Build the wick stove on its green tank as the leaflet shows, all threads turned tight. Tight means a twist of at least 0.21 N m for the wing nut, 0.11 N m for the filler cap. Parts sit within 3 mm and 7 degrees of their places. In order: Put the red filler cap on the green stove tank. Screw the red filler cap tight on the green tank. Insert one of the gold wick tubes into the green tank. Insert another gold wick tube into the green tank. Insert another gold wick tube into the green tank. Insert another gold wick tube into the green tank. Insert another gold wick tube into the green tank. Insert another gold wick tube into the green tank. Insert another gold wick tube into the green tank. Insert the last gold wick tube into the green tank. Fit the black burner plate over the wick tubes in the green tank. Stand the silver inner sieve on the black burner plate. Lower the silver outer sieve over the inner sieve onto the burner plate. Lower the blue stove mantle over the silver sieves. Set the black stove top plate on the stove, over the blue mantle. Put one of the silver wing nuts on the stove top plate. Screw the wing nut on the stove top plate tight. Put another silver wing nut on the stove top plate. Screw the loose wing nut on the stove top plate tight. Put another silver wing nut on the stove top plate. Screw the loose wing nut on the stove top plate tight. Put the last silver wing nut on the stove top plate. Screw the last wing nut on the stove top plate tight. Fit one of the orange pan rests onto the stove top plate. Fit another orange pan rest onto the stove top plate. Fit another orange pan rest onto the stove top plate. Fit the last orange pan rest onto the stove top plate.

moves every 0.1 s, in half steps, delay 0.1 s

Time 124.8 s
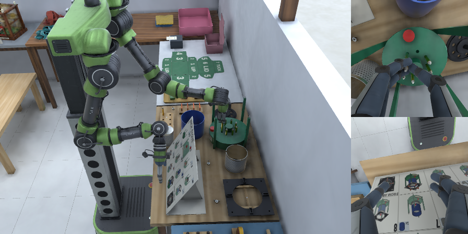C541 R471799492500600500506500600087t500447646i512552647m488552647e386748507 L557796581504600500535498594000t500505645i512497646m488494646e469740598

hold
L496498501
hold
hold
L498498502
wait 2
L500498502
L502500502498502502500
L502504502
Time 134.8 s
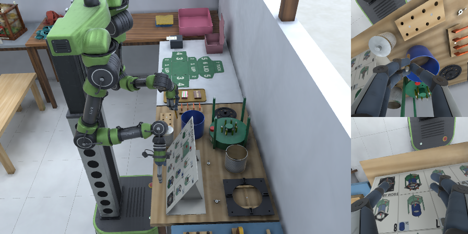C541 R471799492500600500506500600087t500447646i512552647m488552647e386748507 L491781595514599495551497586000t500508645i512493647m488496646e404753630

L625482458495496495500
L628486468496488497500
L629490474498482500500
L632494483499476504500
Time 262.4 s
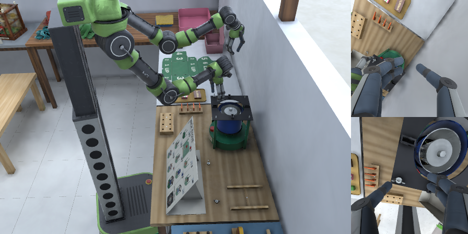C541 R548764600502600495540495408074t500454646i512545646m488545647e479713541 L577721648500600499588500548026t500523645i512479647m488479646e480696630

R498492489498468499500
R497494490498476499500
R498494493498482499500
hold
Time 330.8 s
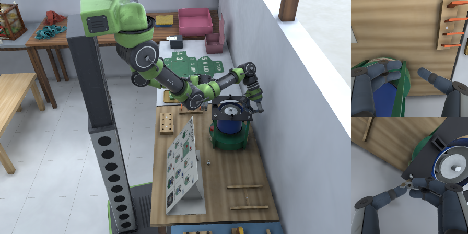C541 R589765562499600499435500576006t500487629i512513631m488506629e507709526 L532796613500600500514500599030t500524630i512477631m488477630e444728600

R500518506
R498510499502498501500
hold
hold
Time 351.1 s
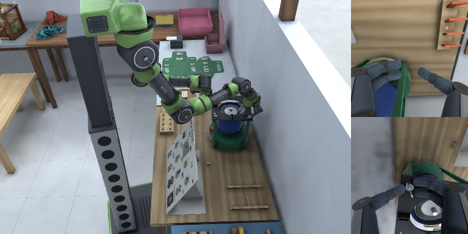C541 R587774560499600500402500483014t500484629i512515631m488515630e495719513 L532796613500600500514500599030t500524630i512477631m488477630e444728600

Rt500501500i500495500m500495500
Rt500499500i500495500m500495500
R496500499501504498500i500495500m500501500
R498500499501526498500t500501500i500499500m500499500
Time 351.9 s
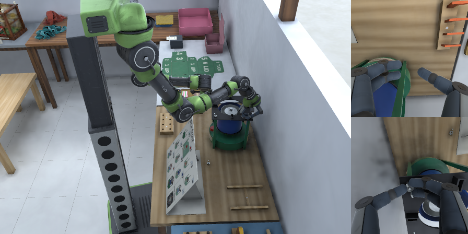C541 R587774560500600501401500517003t500489627i512507629m488511631e496718516 L533796613500600500514500599030t500524630i512477631m488477630e444728600

R497498501500574500500t500513492i500491495m500486492
R497500501500574500500t500511495m500485491
R497500501500574500500
R497500501500574500500
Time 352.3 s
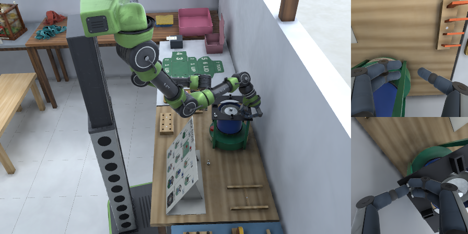C541 R587773559500600501418500558001t500491626i512507629m488511631e501714521 L532796613500600500514500599030t500524630i512477631m488477630e444728600

R497500501500574500500
R497500501499574502500i500490494m500484490
R499500502499574502500
R499500502499574502500
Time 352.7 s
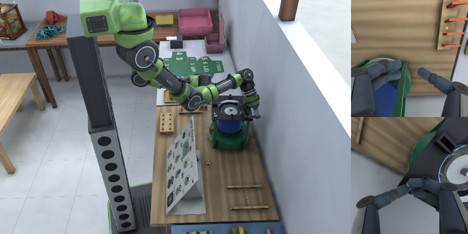C541 R587773559501600500451500587001t500491626i512506630m488511631e507709526 L532796613500600500514500599030t500524630i512477631m488477630e444728600

R499500502500574500500
R499502502500574500500
R500502500500570500500m500483488
R500502500502550501500
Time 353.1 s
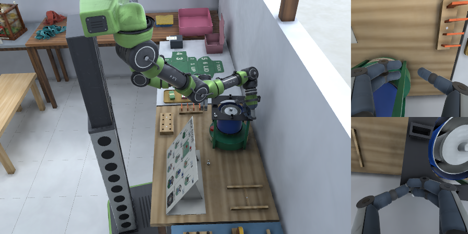C541 R587773560501600500487501599001t500490627i512505629m488512632e513703529 L532796613500600500514500599030t500524630i512477631m488477630e444728600

R500502500501528503500
hold
hold
hold
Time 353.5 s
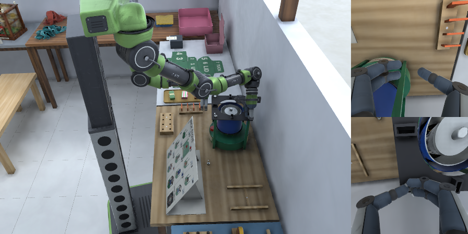C541 R587773560500600499503501600001t500490627i512504629m488512632e517699531 L532796613500600500514500599030t500524630i512477631m488477630e444728600

R500502500502486501500t500509496i500495497m500486491
R501502498502474501500t500503499i500498499m500495497
R501502498503474499500t500499500i500501500m500501500
Rt500498500i500502500m500502500
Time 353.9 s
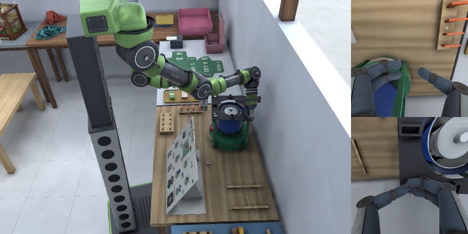C541 R587773560500600499492501600002t500490627i512505629m488512632e515701530 L532796613500600500514500599030t500524630i512477631m488477630e444728600

Rt500496500i500503500m500504500
R500500500t500495501i500505501m500505500
R500488500t500485502i500514501m500510499
R500476500t500483502i500518501
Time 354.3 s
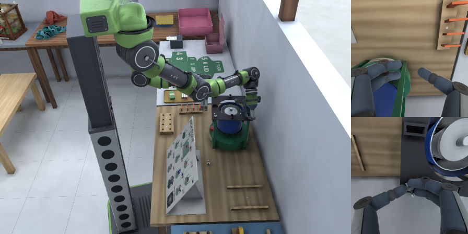C541 R587773560501600500490500600012t500484628i512509629m488517632e514702530 L532796613500600500514500599030t500524630i512477631m488477630e444728600

R498470499t500490502i500521501m500506499
R496472499t500499501i500510501
R494480498i500502501
Ri500497501
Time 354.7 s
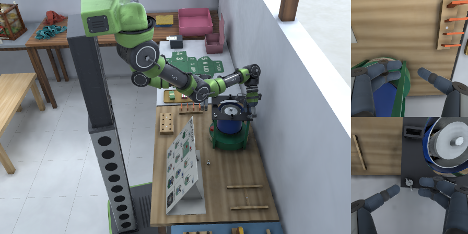C541 R587769560501600500490500599032t500475629i512526630m488523631e513703529 L532796613500600500514500599030t500524630i512477631m488477630e444728600

hold
hold
hold
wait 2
R492490486500494500500 L498474499
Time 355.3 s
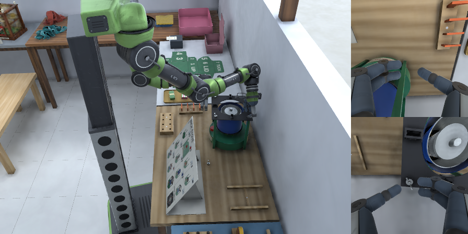C541 R587768560501600500490500599030t500476629i512523631m488523631e513703529 L532796613500600500514500599030t500524630i512477631m488477630e444728600

R485484471500484500500 L498446499
R472486449500472500500 L498408499
R459494432501462498500 L497382497
R444502415500456500500 L497374497
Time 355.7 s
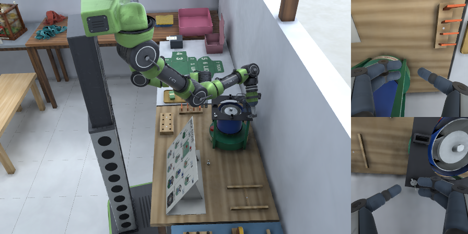C541 R585766555501600500479500598030t500476629i512523631m488523631e506711523 L532786613500600500514500599030t500524630i512477631m488477630e443728600

R435506410500454500500 L499382497
R432506411497456501500 L498408499
R435506421497460501500 L500434500
R448504438497468501500 L498464499
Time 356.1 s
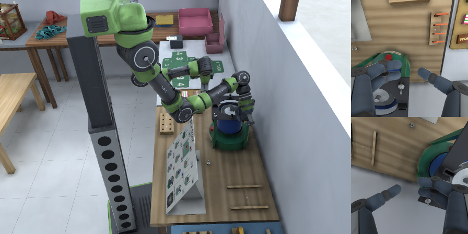C541 R574767539500600500453500589030t500476629i512523631m488523631e489722510 L532767613500600500514500599030t500524630i512477631m488477630e445728600

R465504457500478500500
R480502478500488500500
R491502490
hold
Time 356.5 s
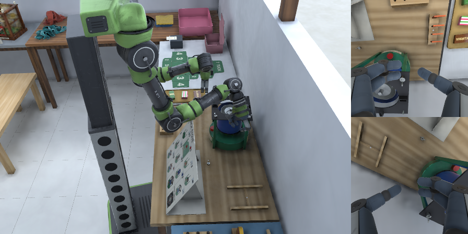C541 R568768533500600500443500582030t500476629i512523631m488523631e483724506 L532763613500600500514500599030t500524630i512477631m488477630e446727600

hold
hold
L498498499
hold
hold
L499498497
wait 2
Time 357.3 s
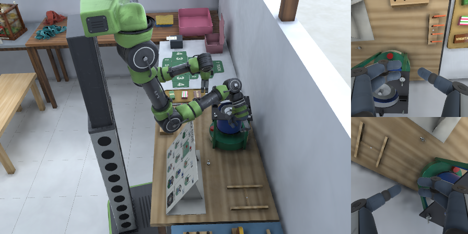C541 R568768532500600500442500582030t500476629i512523631m488523631e483725506 L532763613500600500514500599030t500524630i512477631m488477630e446727600

hold
hold
B501501493
B503503481
B505505467
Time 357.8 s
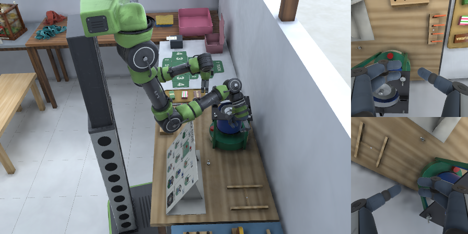C541 R568768530500600500444500583030t500476629i512523631m488523631e482725505 L534763611500600500515500599030t500524630i512477631m488477630e448727600

B507506455
B508507444
B510508436
B511509430
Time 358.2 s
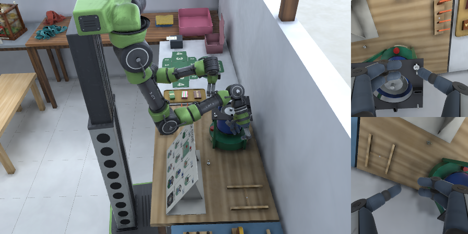C541 R567768514500600500456500590030t500476629i512523631m488523631e478724500 L545763599500600500530500596030t500524630i512477631m488477630e460727600

B511510426
B511510425
B511509427
B510509431
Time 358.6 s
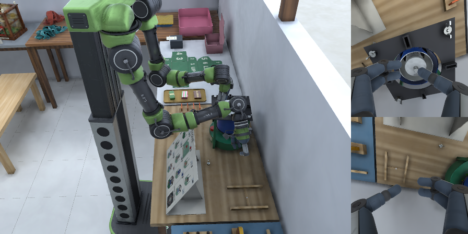C541 R561768488500600500477500597030t500476629i512523631m488523631e471725495 L559763576500600500550500587030t500524630i512477631m488477630e476727596

B509508438
B508507447
B506505459
B504504471
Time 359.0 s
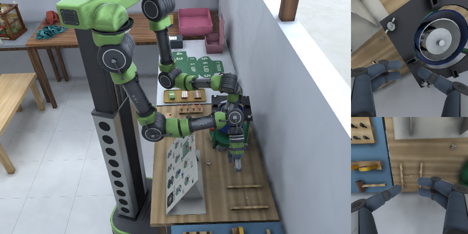C541 R553768469500600500495500600030t500476629i512523631m488523631e466725492 L566763556500600500565500576030t500524630i512477631m488477630e487727591

B502502484
hold
hold
hold
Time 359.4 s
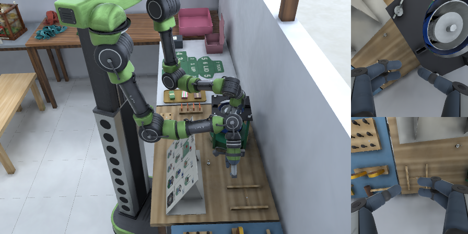C541 R550768465500600500499500600030t500476629i512523631m488523631e465725492 L567763552500600500568500574030t500524630i512477631m488477630e488727591

hold
hold
L498500486498494501500
L495504472496488501500
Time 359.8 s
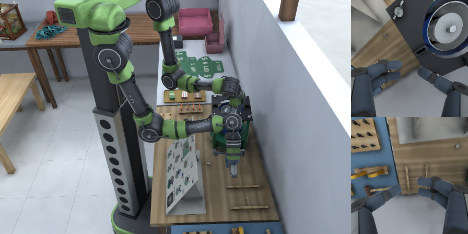C541 R550768465500600500499500600030t500476629i512523631m488523631e465725492 L567763552500600500568500574030t500524630i512477631m488477630e489727590

L491526451496478501500
L486552438494470502500
L482574430494462502500
L477586436494458502500
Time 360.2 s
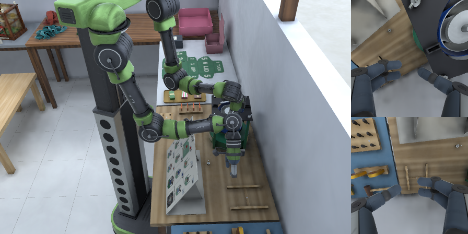C541 R550768465500600500499500600030t500476629i512523631m488523631e465725492 L566767544500600498559502581030t500524630i512477631m488477630e491727587

L471590445494456500500
L468592457496456499500
L462590466496456499500
L460588473498454499500
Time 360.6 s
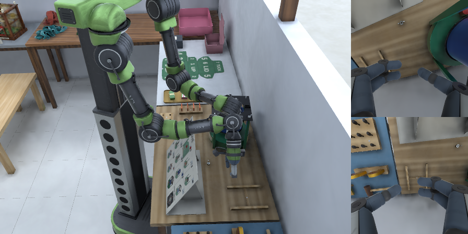C541 R550768465500600500499500600030t500476629i512523631m488523631e465725492 L561785533501600494533505594030t500524630i512477631m488477630e495725581

L456584482500454500500
L455580487500454500500
L451578494502456499500
L448574497502456499500
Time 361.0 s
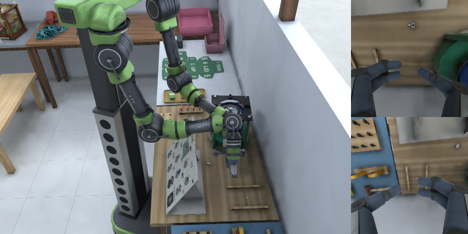C541 R550768465500600500499500600030t500476629i512523631m488523631e465725492 L554799530502600495509505599030t500524630i512477631m488477630e496725579

L445570502502456501500
L443566504503454503500
L440564509503454503500
L438560510503456503500
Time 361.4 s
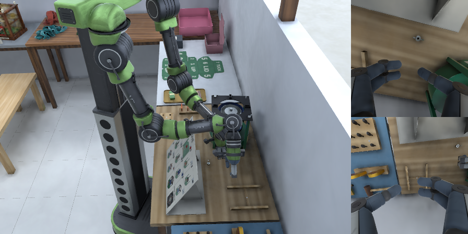C541 R550768465500600500499500600030t500476629i512523631m488523631e465725492 L544813530503600498479503598030t500524630i512477631m488477630e496724576

L443556511503462503500
L449550509501466504500
L462542506501476504500
L474534505501484504500
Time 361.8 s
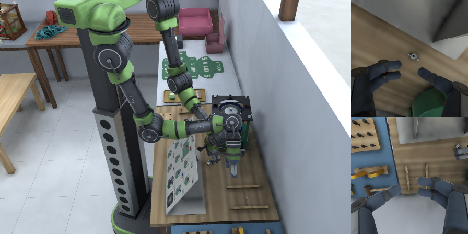C541 R550768465500600500499500600030t500476629i512523631m488523631e465725492 L534823531501600500457501590030t500524630i512477631m488477630e496724575

L486520502501492502500
hold
hold
hold
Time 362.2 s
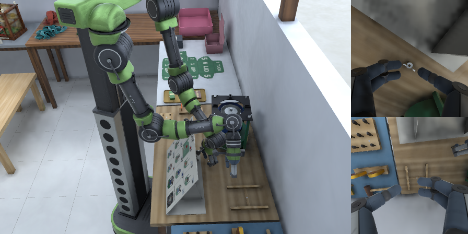C541 R550768465500600500499500600030t500476629i512523631m488523631e465725492 L532827531500600500452500588030t500524630i512477631m488477630e497723574

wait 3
L496512501500494500500
L496524501500490500500t500496500i500504500m500504500
L496536501t500495500i500505500m500505500
L498540501t500495500i500505500
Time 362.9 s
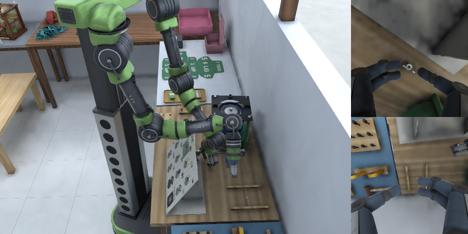C541 R550768465500600500499500600030t500476629i512523631m488523631e465725492 L532829532500600500450500586029t500523630i512478631m488477630e498723572

L498530501t500495500i500505500m500505500
Lt500495500i500505500m500505500
Lt500495500i500505500m500505500
Li500505500m500505500
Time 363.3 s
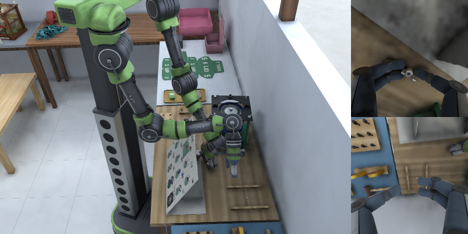C541 R550768465500600500499500600030t500476629i512523631m488523631e465725492 L532834531500600501448499586015t500516629i512485631m488484630e502720567

Lt500496501i500505500m500505500
Lt500501501i500505500m500499500
Li500505500m500499500
Li500505500
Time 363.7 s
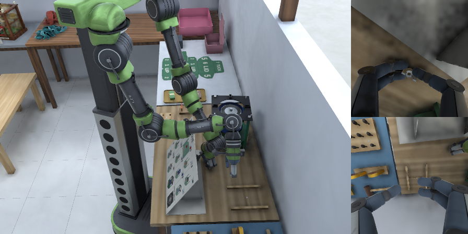C541 R550768465500600500499500600030t500476629i512523631m488523631e465725492 L532834531500600501448499586009t500514629i512490631m488486631e502720567

Li500505500
Lt500499500i500500499m500502499
Lt500496498i500501498m500504498
L499498502
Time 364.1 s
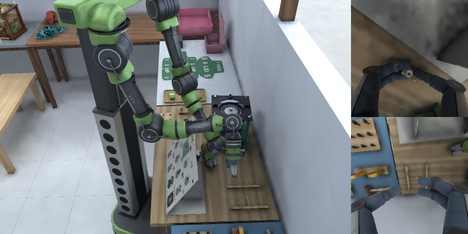C541 R550768465500600500499500600030t500476629i512523631m488523631e465725492 L532834531500600501448499586008t500515629i512494631m488485631e502720567

L499486502
L499472502t500498500
L499464502
L498468501
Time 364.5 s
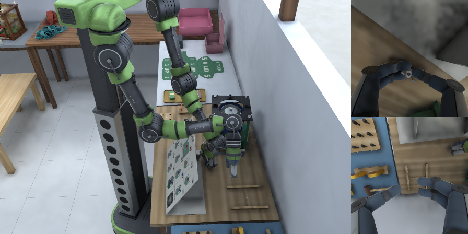C541 R550768465500600500499500600030t500476629i512523631m488523631e465725492 L532831531500600500448500586005t500513628i512494629m488486630e499722571

L498478501m500504499
Lt500497499
hold
Li500501500
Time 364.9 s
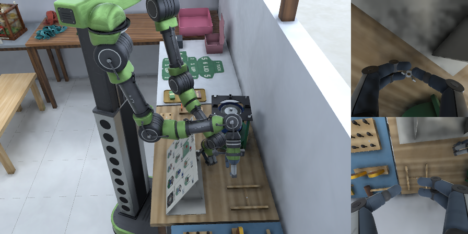C541 R550768465500600500499500600030t500476629i512523631m488523631e465725492 L532828531500600500448500586005t500512628i512494629m488486631e498723573

hold
L500496500m500505498
L511482495500504500500
L526464489500510500500
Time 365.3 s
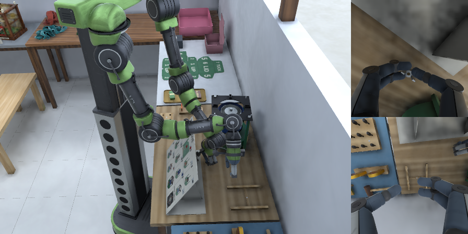C541 R550768465500600500499500600030t500476629i512523631m488523631e465725492 L532828531500600500449500586004t500512628i512495629m488486631e498723573

L556448477500520500500
L580438467500530500500
L600432462500538500500
L604430465502542499500
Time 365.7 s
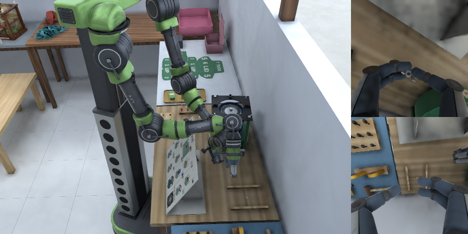C541 R550768465500600500499500600030t500476629i512523631m488523631e465725492 L542819527500600500460500592004t500512628i512495629m488486631e501722570

L608426472502542499500
L606420479501544498500
L605414489501544498500
L599410501502542499500
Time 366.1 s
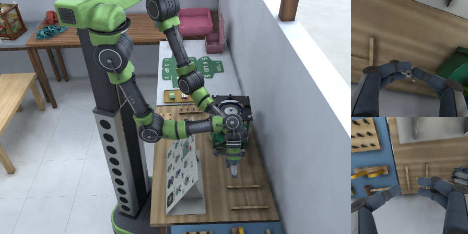C541 R550768465500600500499500600030t500476629i512523631m488523631e465725492 L561806522500600501485499599004t500512628i512495629m488486631e510716563

L595406515502540499500
L590404528502540499500
L580404545500538500500
L569404561500534500500
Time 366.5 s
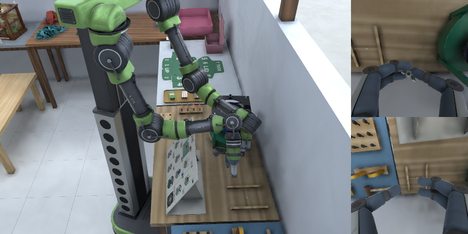C541 R550768465500600500499500600030t500476629i512523631m488523631e465725492 L580787525500600501513499599004t500512628i512495629m488486631e515715565

L557406576502530499500
L548410589501526498500
L536416600502522499500
L528424608502518499500
